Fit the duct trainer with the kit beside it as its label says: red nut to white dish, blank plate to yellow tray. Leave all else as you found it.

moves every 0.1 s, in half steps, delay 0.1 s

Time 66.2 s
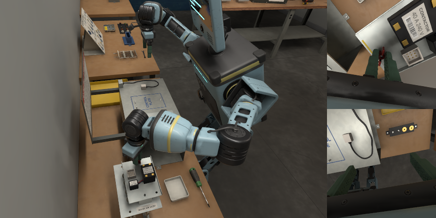C541 R485643539500600500473500596110e508615608 L483679378499600500471500404013e557619354

L499500497500404500500
L499500497500432500529
L499500497498486499500e498492504
L501500498498542499500
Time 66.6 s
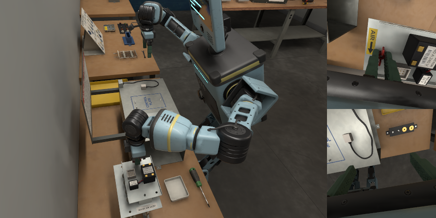C541 R485643539500600500473500596110e508616608 L483679378499600500530501405025e557618354

L502500501500584500500
L500498500500608500500
L500502500500616500500e498506499
L500500500500618500500
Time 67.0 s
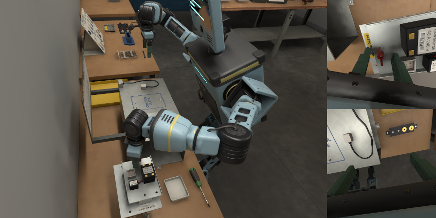C541 R485643539500600500473500596110e508616607 L483679378499600500466499406042e557619354

L500500500501618498500
L500502500501618498500e498508499
L500500500500620500500
L500498500500620500500
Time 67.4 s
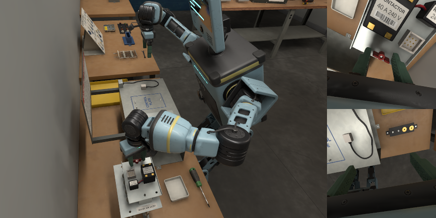C541 R485643539500600500473500596110e508616607 L483679378499600500405499468042e557621354

L500500500500618500500e501506498
L500502500502618501500
L500500500500618500500
L500502500501618498500e498502499
